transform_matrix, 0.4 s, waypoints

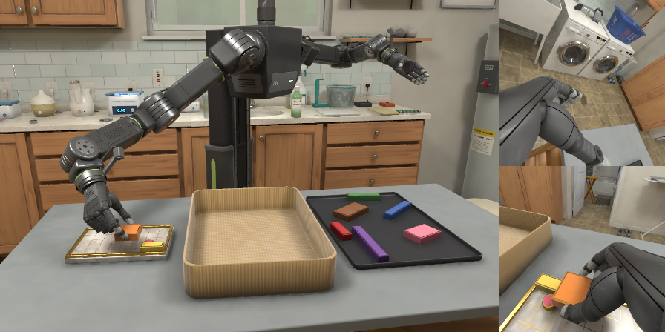R 121 -732 862, 48 34 -81, 58 -82 0, 30, tips 13 9 105, 12 66 106, 5 37 59, -8 34 53, -18 33 48. L 510 194 1155, 41 -85 -33, -78 -52 36, 81, tips 13 10 103, 18 -89 104, 3 -89 105, -11 -90 102, -24 -88 86. Base. Camera 728 -1222 1221, -50 82 -29, 85 52 -1
right matrix: 0.662 0.577 0.477 0.121 0.468 -0.816 0.338 -0.732 0.585 0.000 -0.811 0.862; gripper: 0.030; thumb: 0.013 0.009 0.105; index: 0.012 0.066 0.106; middle: 0.005 0.037 0.059; ring: -0.008 0.034 0.053; little: -0.018 0.033 0.048
left matrix: 0.475 -0.776 0.414 0.510 -0.110 -0.520 -0.847 0.194 0.873 0.357 -0.332 1.155; gripper: 0.081; thumb: 0.013 0.010 0.103; index: 0.018 -0.089 0.104; middle: 0.003 -0.089 0.105; ring: -0.011 -0.090 0.102; little: -0.024 -0.088 0.086
base: 0.000 0.000 0.000

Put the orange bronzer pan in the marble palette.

right matrix: 0.669 0.575 0.472 0.120 0.468 -0.818 0.333 -0.732 0.578 -0.002 -0.816 0.854; gripper: 0.015; thumb: 0.013 0.011 0.105; index: 0.013 0.063 0.105; middle: 0.005 0.037 0.060; ring: -0.008 0.034 0.054; little: -0.018 0.033 0.049
left matrix: 0.474 -0.777 0.415 0.509 -0.109 -0.519 -0.848 0.195 0.874 0.357 -0.331 1.155
